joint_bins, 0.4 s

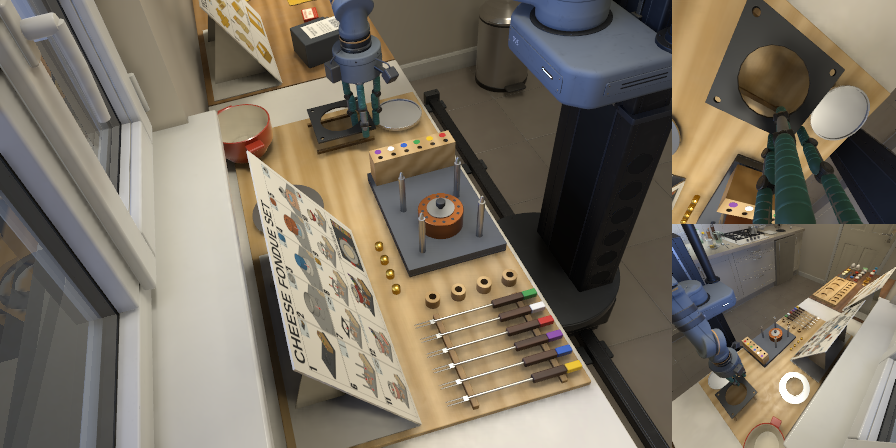R joints 55 -61 40 119 -5 24 15, 476 -90 866, 0 0 -100, -26 -96 0, 40. Torso joints 793. Base. Camera 694 929 1662, -7 -68 -73, -96 24 -13

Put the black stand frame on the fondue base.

106 111 90 144 122 154 160 3 128 128 128 128
